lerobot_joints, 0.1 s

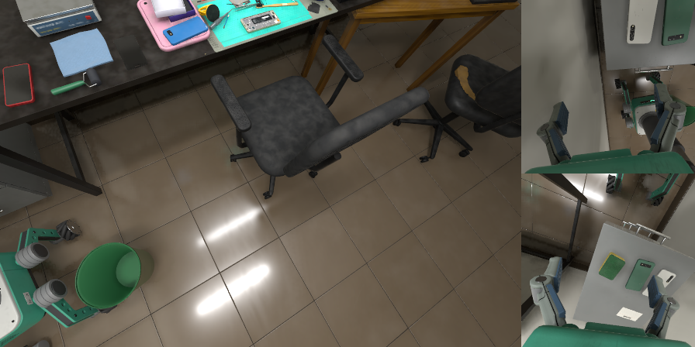R joints 131 -13 9 94 4 -36 13, 526 -147 312, 0 0 -100, 0 100 0, 116. L joints 130 -4 5 95 -2 -35 7, 540 234 312, 0 0 -100, 0 -100 0, 116. Torso joints 213. Base. Camera -406 -880 895, 19 -27 -94, -61 -79 10
{"right_j1.pos": 131.5, "right_j2.pos": -13.5, "right_j3.pos": 8.8, "right_j4.pos": 94.3, "right_j5.pos": 3.6, "right_j6.pos": -35.7, "right_j7.pos": 13.0, "right_grip.pos": 100, "left_j1.pos": 130.5, "left_j2.pos": -4.0, "left_j3.pos": 4.6, "left_j4.pos": 94.8, "left_j5.pos": -1.6, "left_j6.pos": -35.4, "left_j7.pos": 7.4, "left_grip.pos": 100, "t1.pos": 213.5, "forward.pos": 0.0, "left.pos": 0.0, "turn_left.pos": 0.0}

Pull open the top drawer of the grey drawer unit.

{"right_j1.pos": 131.5, "right_j2.pos": -13.6, "right_j3.pos": 8.8, "right_j4.pos": 94.3, "right_j5.pos": 3.6, "right_j6.pos": -35.7, "right_j7.pos": 13.0, "right_grip.pos": 95, "left_j1.pos": 130.5, "left_j2.pos": -3.9, "left_j3.pos": 4.6, "left_j4.pos": 94.8, "left_j5.pos": -1.6, "left_j6.pos": -35.4, "left_j7.pos": 7.3, "left_grip.pos": 100, "t1.pos": 213.5, "forward.pos": 0.0, "left.pos": 0.0, "turn_left.pos": 0.0}
